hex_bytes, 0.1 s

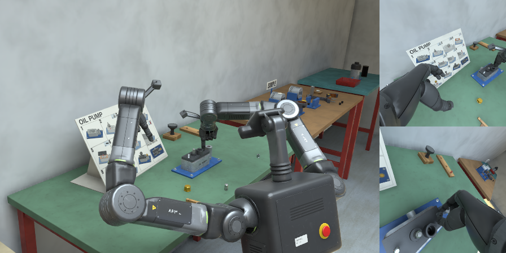R 93 632 1549, 0 100 0, 11 0 99, 3, tips 15 33 124, 16 58 126, 6 45 62, -10 42 56, -22 42 51. L -136 454 1200, 38 86 33, 66 -1 -75, 70, tips 15 -4 125, 24 -89 126, 6 -89 126, -10 -40 66, -22 -39 60. Base. Camera 714, 2 33 94, 100 -5 0

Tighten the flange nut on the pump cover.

7FA8067F48007FD62EF1A8017E98017F781B8028008008008008008008008008007FB7FE7FF80080080044C800800800800800800800800800800800800800800800800800800
